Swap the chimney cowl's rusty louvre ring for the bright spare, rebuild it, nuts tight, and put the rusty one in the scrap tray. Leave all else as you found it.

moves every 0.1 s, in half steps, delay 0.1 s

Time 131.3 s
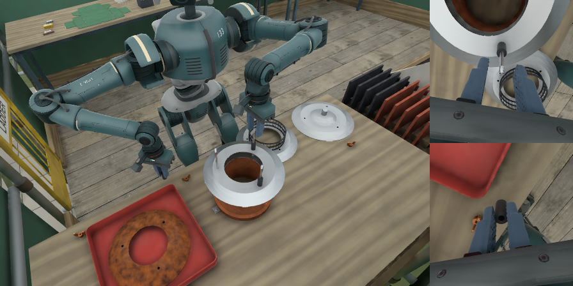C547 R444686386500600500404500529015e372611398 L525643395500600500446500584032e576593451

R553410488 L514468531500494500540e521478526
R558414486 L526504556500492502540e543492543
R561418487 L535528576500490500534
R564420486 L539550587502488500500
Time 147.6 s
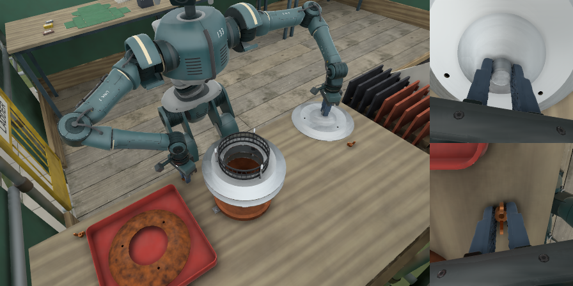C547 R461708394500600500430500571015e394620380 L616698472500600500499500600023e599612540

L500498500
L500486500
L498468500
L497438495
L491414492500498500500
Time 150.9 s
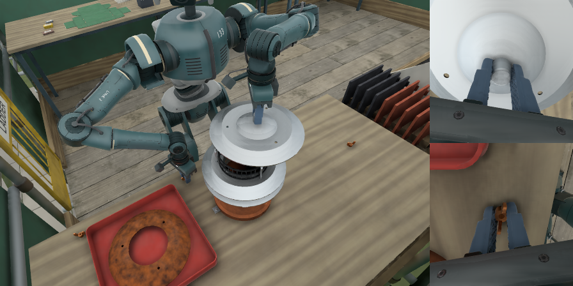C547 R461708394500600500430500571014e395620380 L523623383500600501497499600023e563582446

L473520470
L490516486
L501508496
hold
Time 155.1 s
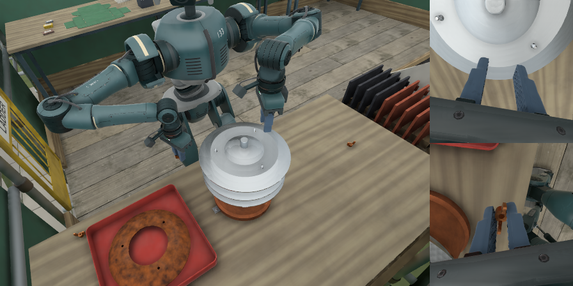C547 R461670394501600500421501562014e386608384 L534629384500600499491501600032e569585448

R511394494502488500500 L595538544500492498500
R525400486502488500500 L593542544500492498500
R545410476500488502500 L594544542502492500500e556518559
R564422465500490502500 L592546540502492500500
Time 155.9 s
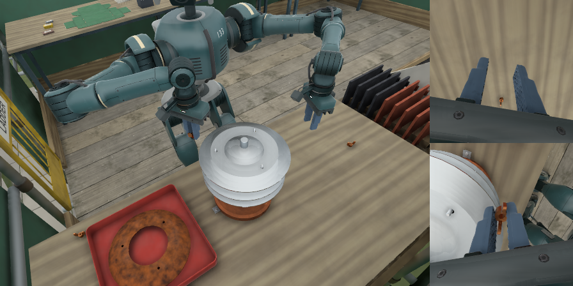C547 R481635383499600500412499547014e404593377 L574647402500600500479500598032e595594474

R593476448498488498500e588482484 L588554541500492498500
R593482448498488498500e592488489 L588554539500492500500
R594488446498490500500e593488495 L588558539500492500500
R596494447498490500500 L588558539500492500500
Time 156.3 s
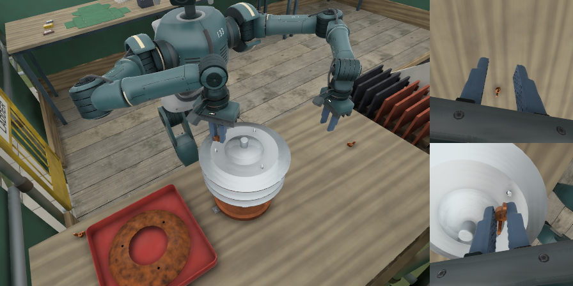C547 R501630372500600500408500539014e424588373 L593659411500600500473500596032e601600485

R596500447498488500500 L584560540500492500500
R591506448500488500500 L584562538500492498500
R580512454500490498500 L582564538500492498500
R562516463498492498500 L580566538500492500500
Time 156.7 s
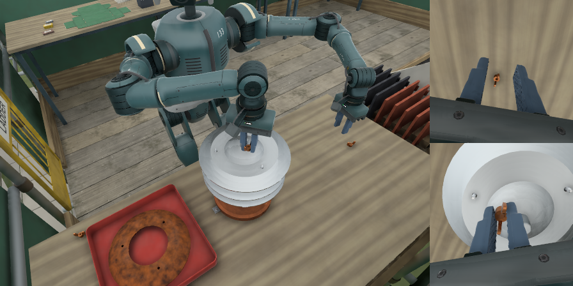C547 R520630362499600501405499532014e445588374 L611672419500600500468500595032e604607494

R537518476 L578570537500492500500
R516518489498498500500 L573574532500492498500
L564576528500494498500
L552572524500494500500
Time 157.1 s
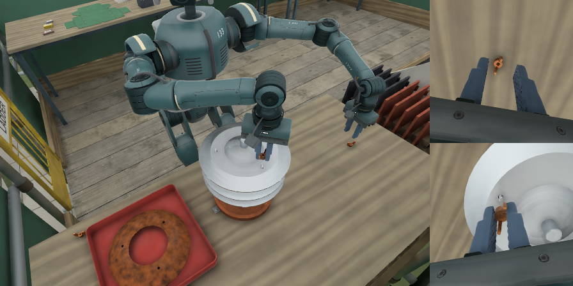C547 R527633358500600500404500529014e455590376 L627688427500600500462500593032e604613496

L534558517500494500500
L515542507
L504522501
hold
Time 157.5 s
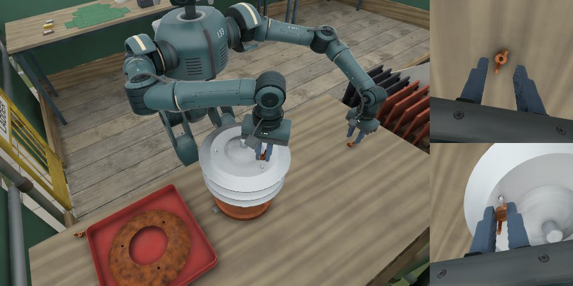C547 R527634358500600500404500529014e455590376 L633699430499600500459500591032e603619494

hold
hold
hold
R500512500 L502516500
R500524500 L502534500500498500500
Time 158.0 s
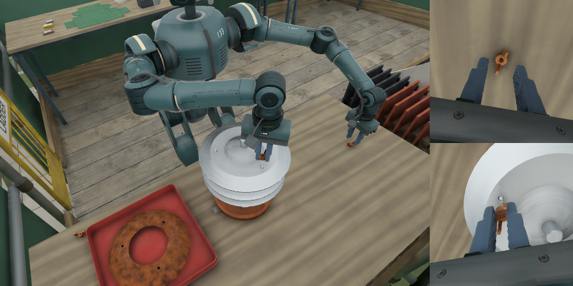C547 R527634358500600500404500529014e455590376 L633700429500600500459500591032e603620494

R500532498 L500540500
R500530498 L500532500500500498468
R500526500 L500516500
R500518500 L500506500500500500500
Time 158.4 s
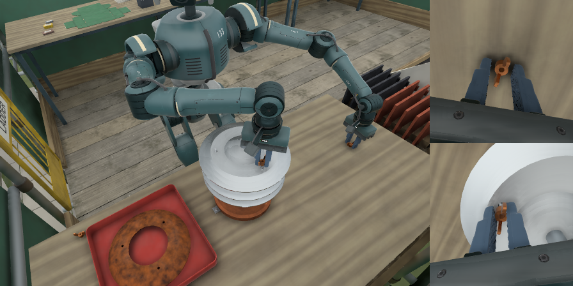C547 R527640358500600500404500529014e454593375 L633707429500600500459500591022e602623492

R500510500
hold
hold
hold
R500504500
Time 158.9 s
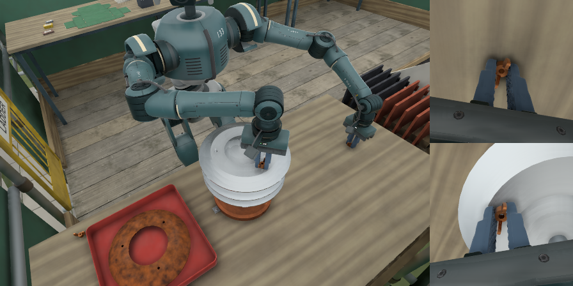C547 R527642358500600500404500529014e454594375 L634707429500600500459500591014e602624492

R500510500500504500500
R500510500500530500500
R500504500500556500500
R500504500500568500500
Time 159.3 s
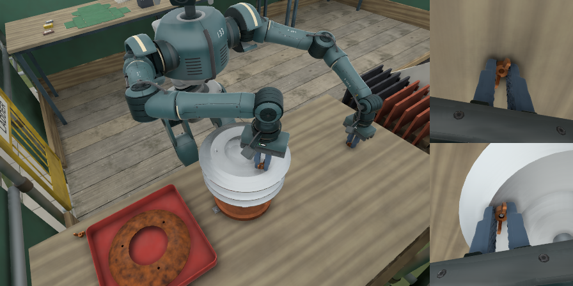C547 R527643358500600500409500542014e454594375 L634707429500600500459500591014e602624492

R500504500500566500500
R500500500500544500500
R500496500500516500522
hold
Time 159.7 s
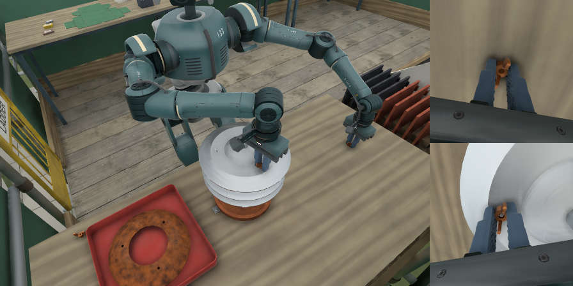C547 R527643358500600500431500573014e454594375 L634707429500600500459500591014e602624492

hold
hold
hold
hold
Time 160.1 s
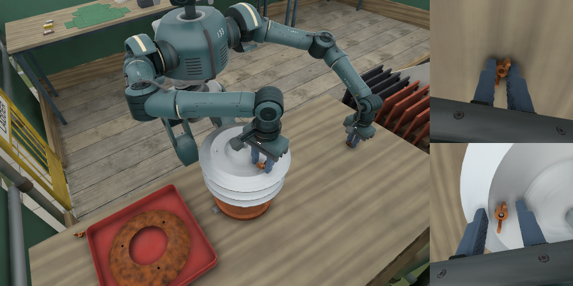C547 R527642358500600500431500572036e454594375 L634707429500600500459500591014e602624492

R504500501
R521498508500496500500
R541496512500492500500
R548498495500490500500
R542500473500490500500
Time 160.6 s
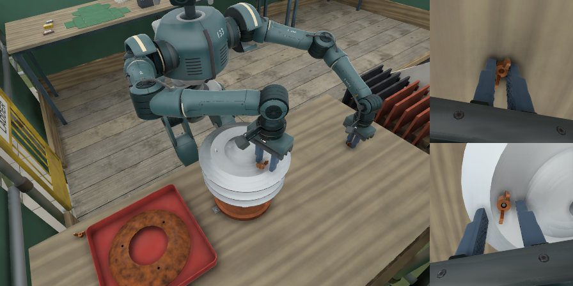C547 R532642359500600500429500570036e459594377 L634707429500600500459500591014e602624492

R516502460500490500500
R491500460498490500500
R473500462498490500500
R463500469500490500500
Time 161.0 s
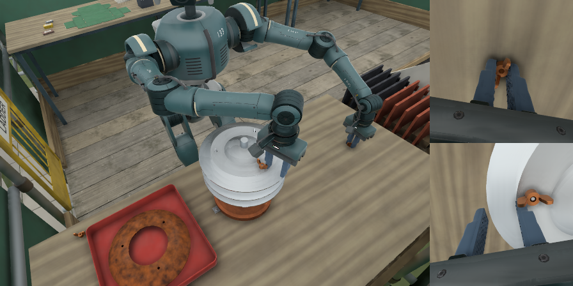C547 R536642353500600500424500565036e466595380 L634707429500600500459500591014e602624492

R456502496500490500500
R461500525500490500500
R480500541500490500500
R506500544500488500500
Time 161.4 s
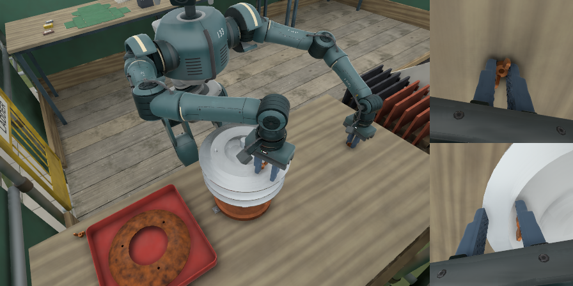C547 R528642351500600500419500559036e457594376 L634707429500600500459500591014e602624492

R526500546500488500500
R537500540502490500500
R544500512502490500500
R546500484500490500500
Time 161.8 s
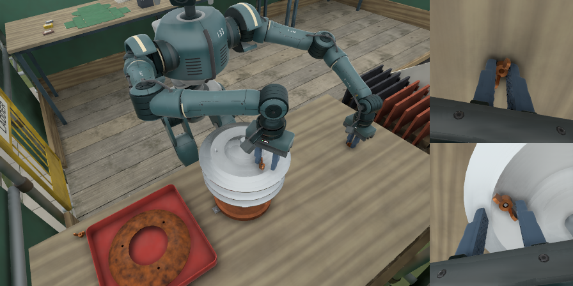C547 R531642360500600500415500553036e458594376 L634707429500600500459500591014e602624492

R527500466500490500500
R502500458500490500500
R480500455498490500500
R471500462498490500500
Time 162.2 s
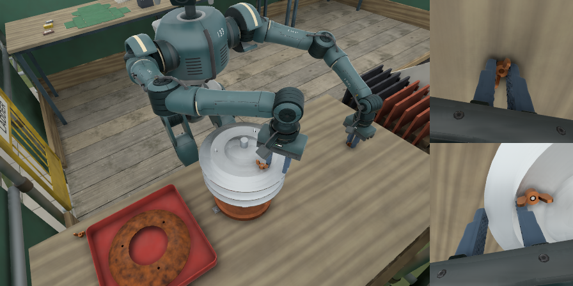C547 R537642355499600501411499546036e467595380 L634707429500600500459500591014e602624492

R460502486500490500500
R457502514500490500500e441492477
R471500533500490500500
R493500546500490500500
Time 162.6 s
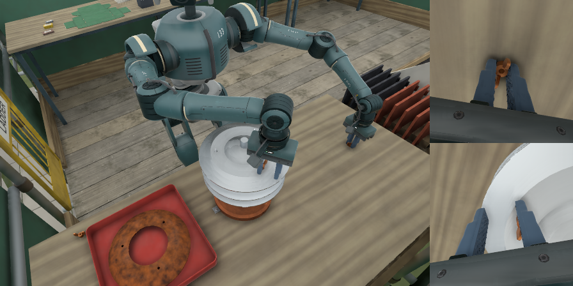C547 R530642351500600500408500539036e459595376 L634707429500600500459500591014e602624492

R515500550500488500500
R526500544500488500500
R541500522500490500500
R548500495500490500500
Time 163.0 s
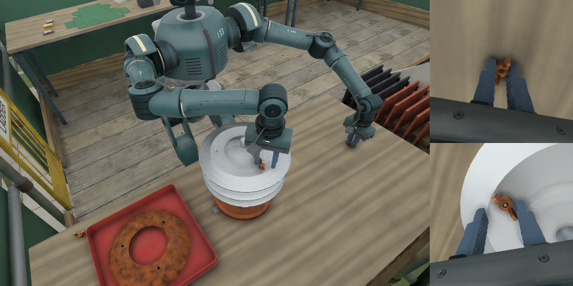C547 R531642361500600500405500531036e457594376 L634707429500600500459500591014e602624492

R533500474500490500500
R512500459500490500500
R492502454500490500500
R482502456500490500500
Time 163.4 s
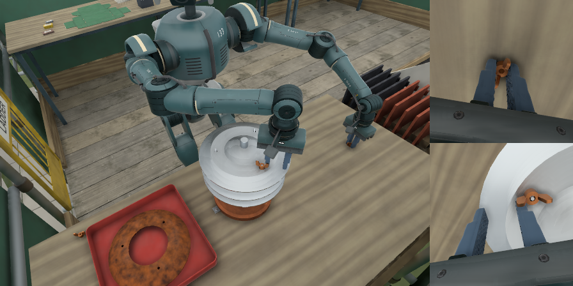C547 R537642357500600500403500524036e466594380 L634707429500600500459500591014e602624492

R464500477500490500500
R453500503500490500500
R463500526498490500500
R484500542500490500500
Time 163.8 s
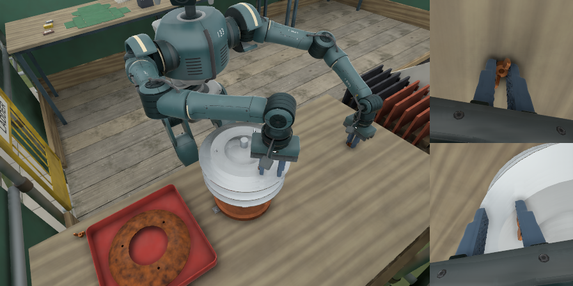C547 R531643352500600500401500517036e460595377 L634707429500600500459500591014e602624492

R504498552500490500500
R511500549502490500500
R510500532
R504500511500498500500
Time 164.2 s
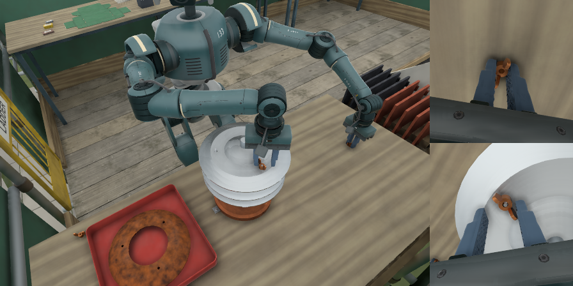C547 R530642361500600500400500510036e456594375 L634707429500600500459500591014e602624492

hold
hold
hold
hold
R525502499500496500500 L500486500500498500500
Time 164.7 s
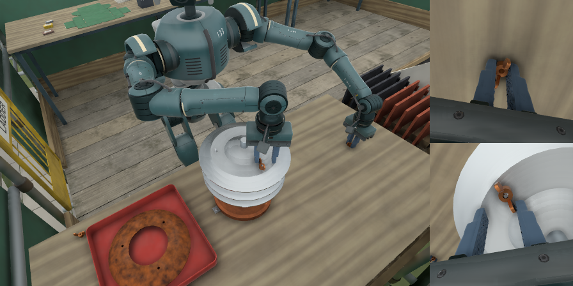C547 R530642363500600500400500509036e456594376 L634707429500600500459500591014e602624492

R546502494500492500500 L496468499500494500500
R540500481500488500500 L487446495500484500500e509464516
R521500465500488500500 L471430490500472500500
R503500454500490500500 L454420485500464502500
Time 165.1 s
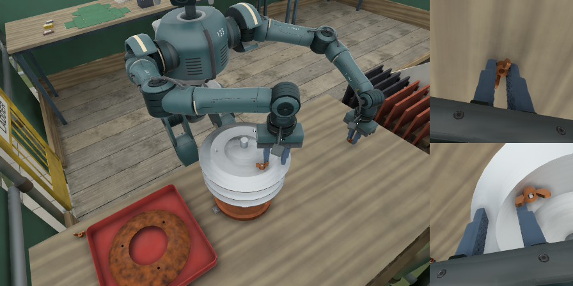C547 R537642360500600500400500502036e463595378 L632699429500600500451500587014e603620494

R490500453500490500500 L441422481500462502500
R471502470500490500500 L433428477500462502500
R454500493498490500500 L427432476500462502500
R458500518498490500500 L423434475500462502500
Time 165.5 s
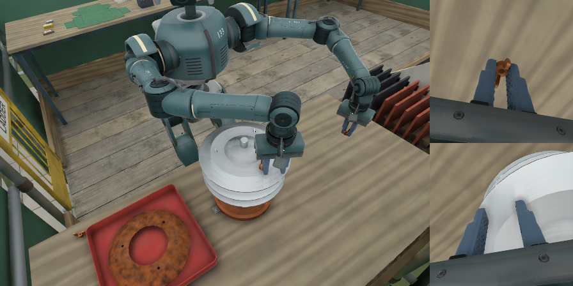C547 R534643353500600501400500495035e465595379 L619683425500600500429500571014e604612497

R471500533500490500500 L422436473500462500500
R485500528 L422440473500460500500
R488496512 L421442475500460502500e495472475
R491486502 L418444472500462502500e492468468
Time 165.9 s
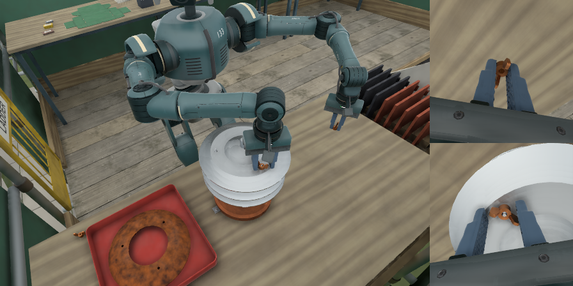C547 R528643358500600500401500490036e455595375 L602669419501600500412501548014e604606496

R496476499 L418446472502462502500
R498460500500502500500 L418448472502462502500
R492448500500504500496 L416448472500460502500
R464454497500510500500 L413450473500460502500
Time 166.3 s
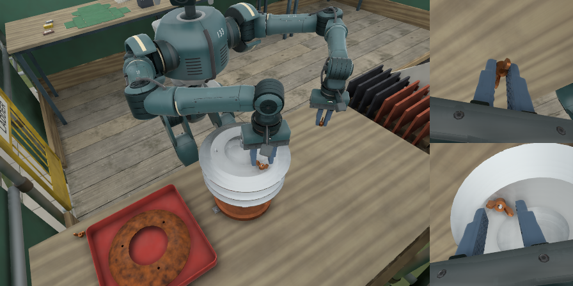C547 R527636358500600500400500491036e454593375 L585657414500600500402500521014e602600489

R434472492500516500500 L414450471500462500500
R409490487500518500500e407492485 L414452471500462500500
R396504489500520500500 L412454471500460502500
R392514488500522500500 L414454471500460502500
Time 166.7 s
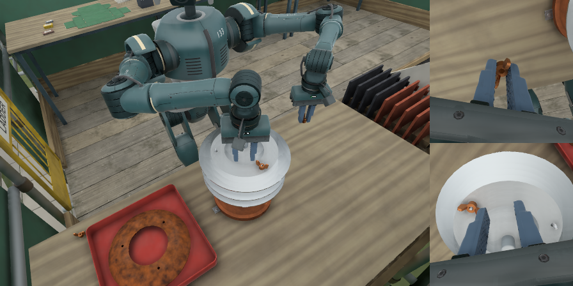C547 R512631356500600500400500502032e442589373 L566647408500600500400500493014e597595479

R394520488502524500500 L412456471500462502500e459462446
R394526488502522500500 L412458469500462500500
R394530488500522500500 L410460471500462500500
R394532488500522500500 L410462471500462502500
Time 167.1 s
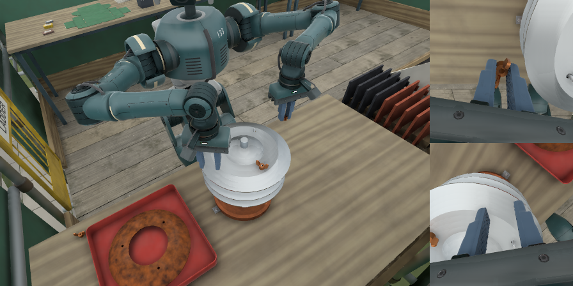C547 R489635353500600500402501519032e420592373 L547638402501600500406501465014e589587467

R396532489502522500500 L410466471500462502500
R397534487502522502500 L420478473500466500500
R397536487500522502500 L431490477500472500500
R398538489500522500500 L458504486500480502500
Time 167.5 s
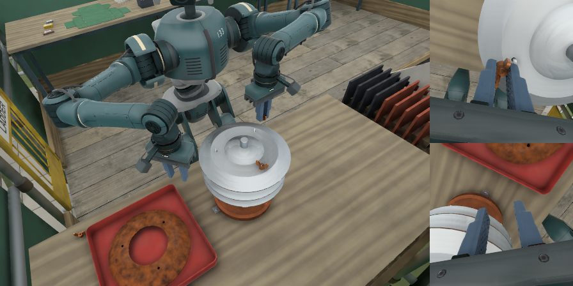C547 R466643350500600500406500535032e399598378 L529632396501600500419501442014e577582456

R400538489500522500500 L483512495500490502500
R400540489500522502500 L496510499
R401540487500522500500 L500504500
R401542487500524500500
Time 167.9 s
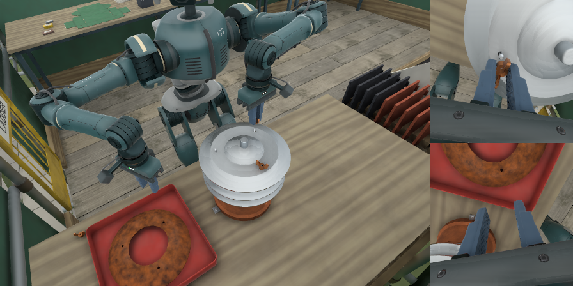C547 R445651348500600500413500550032e383604387 L525633395500600500423500437014e574582453

R400544489502524500500
R402546490502522500500
R403546488500522500500
R403548488500522502500
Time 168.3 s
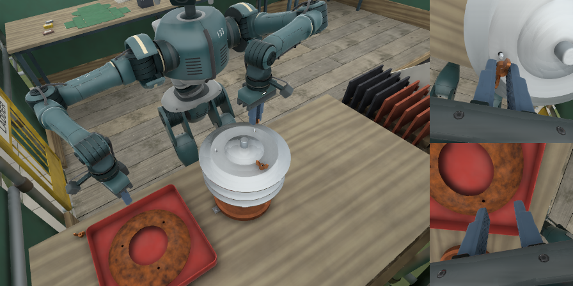C547 R424661345501600501423500564032e372608398 L525633395500600500423500437014e574582453

R403550488500522502500
R405552488500522500500
R407554488500522500500e482508531
R408556491500522500500e485510526 Le502504500
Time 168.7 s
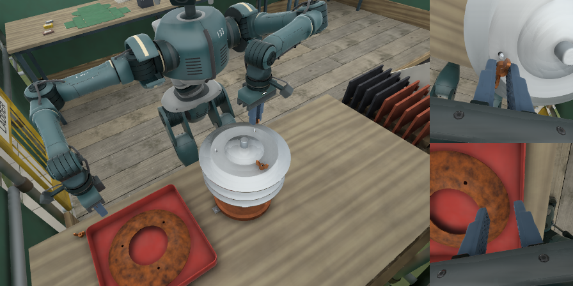C547 R403672343500600501435500576032e365609407 L525633395500600500423500437014e574582453

R410558489498522500500
R413562488498522502500
R416570490500522502500
R428572493500522500500
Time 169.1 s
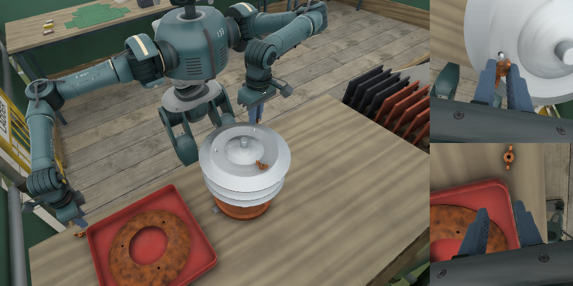C547 R384685340500600500448500585032e363610410 L525633395500600500423500437014e574582453

R442570493500520500500
R464558495500514500500
R484540497500508502500
R494520499500504502500
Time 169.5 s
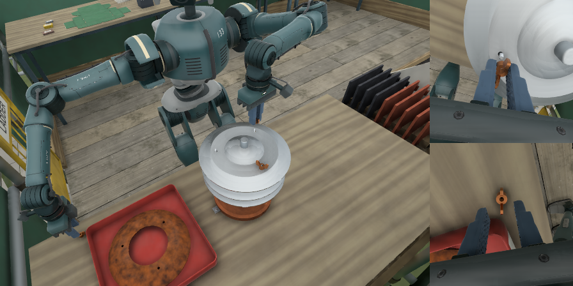C547 R373698339500600500459500591032e365610407 L525633395500600500423500437014e574582453

hold
hold
hold
hold
R502516500 L500512500
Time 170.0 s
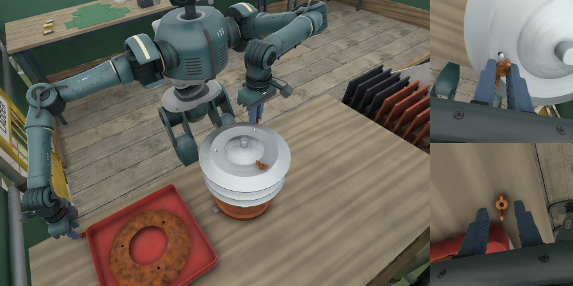C547 R373700339500600500460500592032e366611406 L525633395500600500423500437014e574582453

R502532500 L498524502e500500500
R500538502 L498532500e502508498
R500532500500502500468 L500530500e503512496
R500518500 L500526500
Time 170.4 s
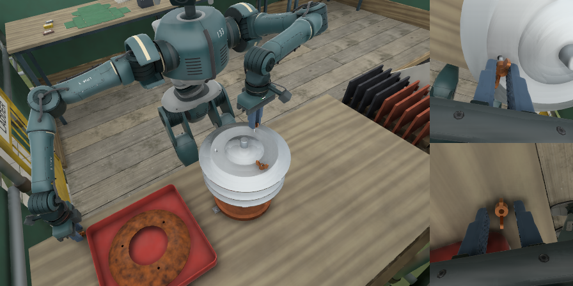C547 R373706339500600500460500592031e368611403 L525638395500600500423500437014e574583453

L500518500
L500510500
hold
R500500500
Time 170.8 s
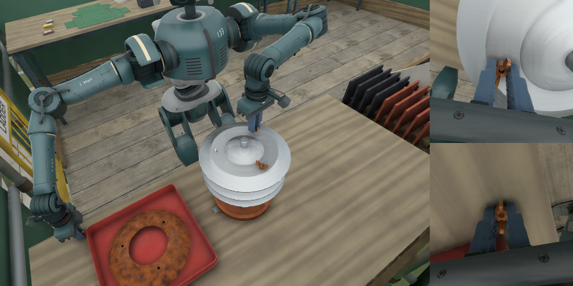C547 R373708339500600500461499592015e369611402 L525642395500600500423500437014e574585452

hold
L500500500
L500506500
L500510500500504500500
L500508500500528500500
L500506500500554500500
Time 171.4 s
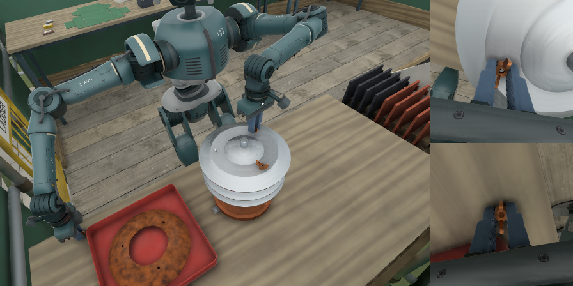C547 R373708339500600500461500592015e369611402 L525643395500600500421500439014e575585452

L500506500500568498500
L500506500500568500500
L500502500500544500500
L500500500500516500522
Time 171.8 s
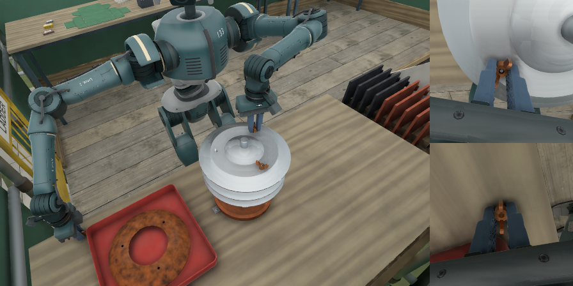C547 R373708339500600500461500592015e369611402 L525643395500600500402500480014e575587452

L500498498
hold
hold
hold
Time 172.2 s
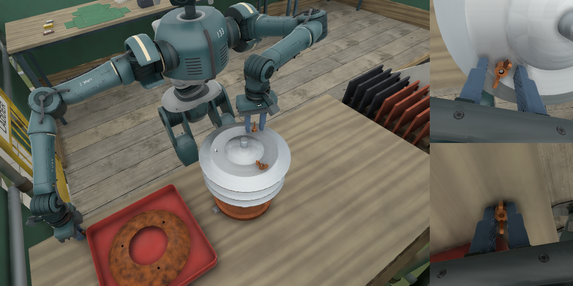C547 R373708339500600500461499592015e369611402 L525642395500600500401500483036e575588452

hold
L501500504
L506498523500496500500
L513496539500490500500
L530498536500488500500
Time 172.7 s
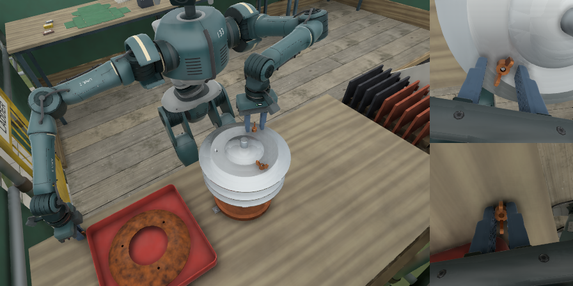C547 R373708339500600500461499592015e368611402 L526642396500600500402500482036e576587453

L545500521500488500500
L542502494500488500500
L532500471502486500500
L518500459502486500500
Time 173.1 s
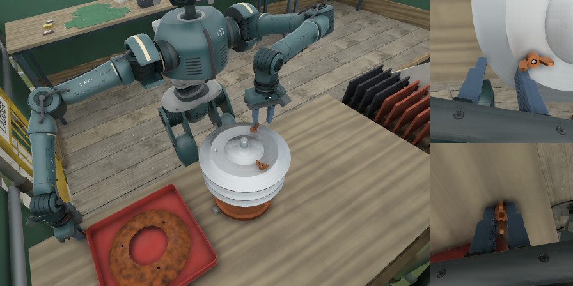C547 R373708339500600500461500592015e368611402 L533642401500600499404500473036e582587459

L507500454500486500500
L480502464498488500500
L457502480500488500500
L452500505500488500500
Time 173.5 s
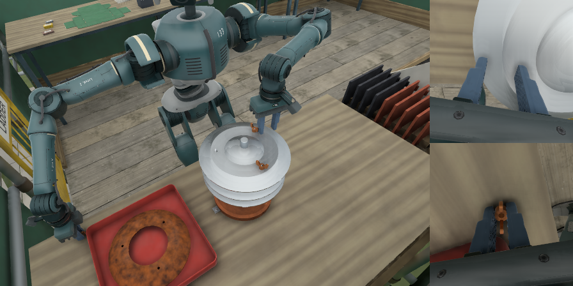C547 R373708339499600500461499592015e369611402 L534642392500600500407500464036e578588454

L462500527500488500500
L473500544500488500500
L485500548500488500500
L510500543500488500500
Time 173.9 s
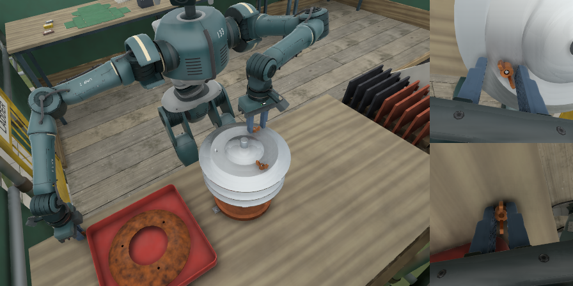C547 R373708339500600500461499592015e368611402 L526642396500600500410500456036e576586453

L537500531500488500500
L544500506500486500500
L538500481500486500500
L529500465502488500500
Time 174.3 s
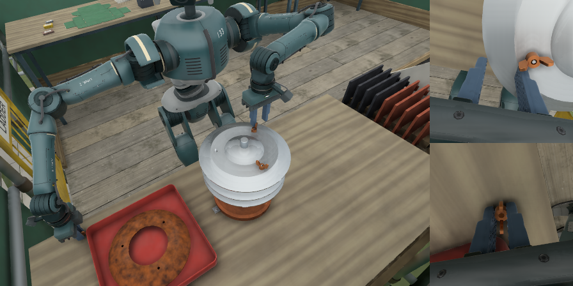C547 R373708339500600500461500592015e368611402 L531642403500600499415500447036e582586459

L520500459502488500500
L493502460500488500500
L466502467498488500500
L453500491500486500500e473488481
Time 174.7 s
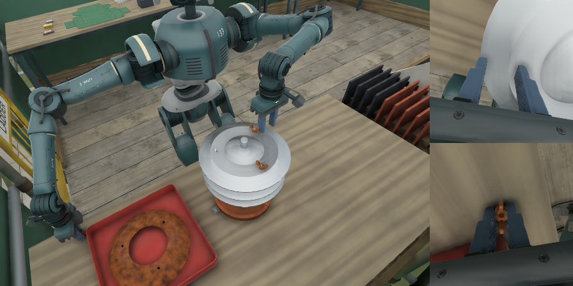C547 R373708339499600500461499592015e369611402 L534642395500600500420500440036e579587456

L456500516500486500500
L463500534500488500500
L471500543500488502500
L497500546500488502500
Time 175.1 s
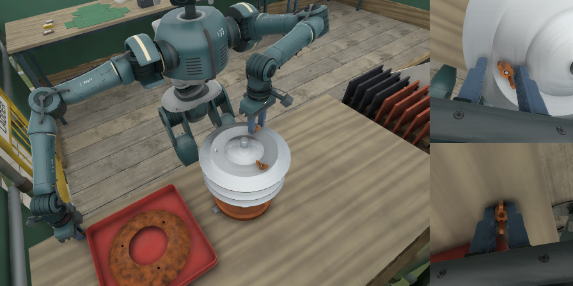C547 R373708339500600500461499592015e369611402 L526642397500600500427500432036e576585453

L525500541500488500500
L539500518500488500500
L542500492500488500500
L538500473502488500500
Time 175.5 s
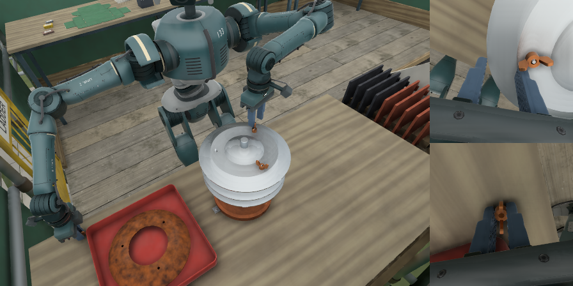C547 R373708339500600500461500592015e369611402 L528642404500600499433500426036e581584459

L529500465502486498500
L503502460500486500500
L477502461500488500500
L459500480500488500500
